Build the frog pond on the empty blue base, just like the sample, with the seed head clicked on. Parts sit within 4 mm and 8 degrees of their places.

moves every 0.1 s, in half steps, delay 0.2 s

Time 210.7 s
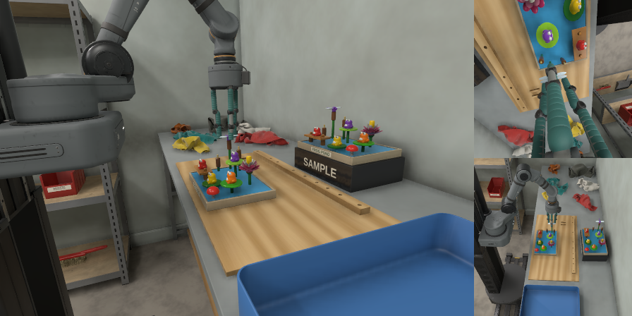C515 R493533452499600497434497425042e454420434

hold
R502482500
R502462502500500500518
R500442502502500500500
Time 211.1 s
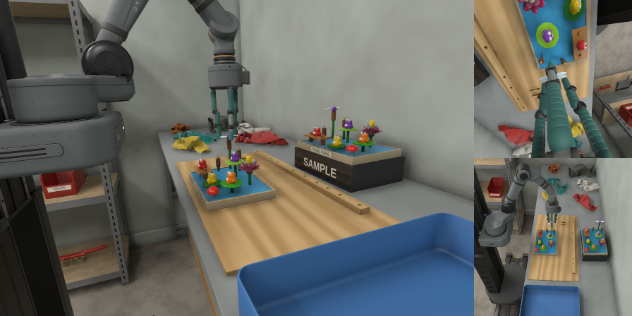C515 R493533452499600497434497425042e454420434

R500432500504500500500
R500440500504500500500
R500456500
R500478500
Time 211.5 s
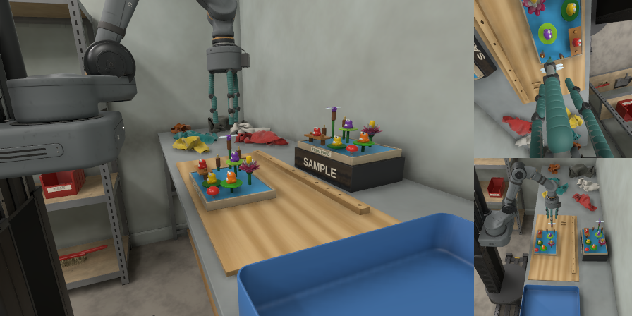C515 R493520452500600499434500425060e449417430

hold
hold
hold
R500500500502500500500
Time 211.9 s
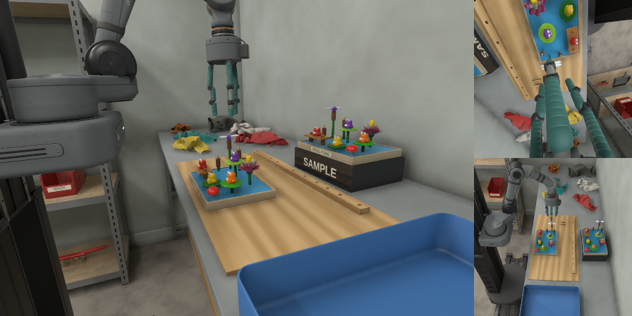C515 R493516452500600500434500425060e446415428

hold
R502500500500500500500
hold
hold
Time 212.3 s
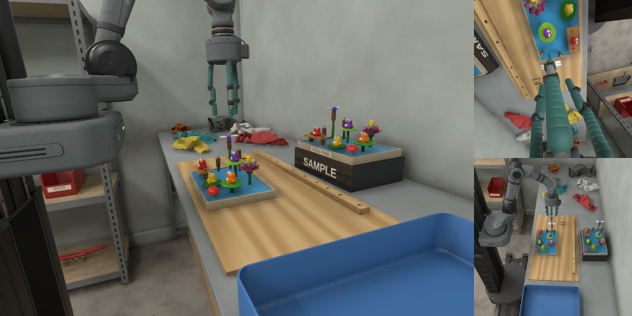C515 R493516452500600500434500425060e446415428

hold
hold
hold
hold
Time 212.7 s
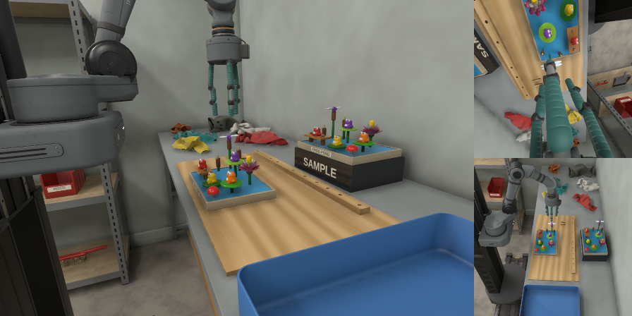C515 R493516452500600500434500425060e446415428

hold
hold
hold
hold
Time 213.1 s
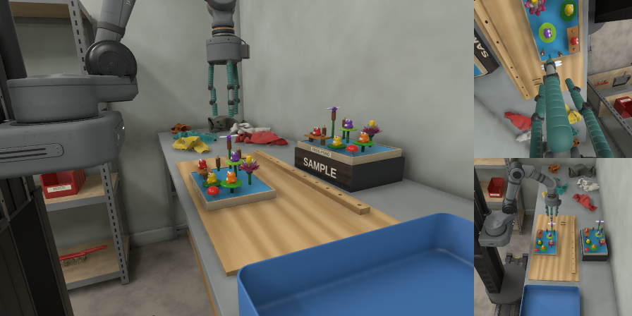C515 R493516452500600500434500425060e446415428

done
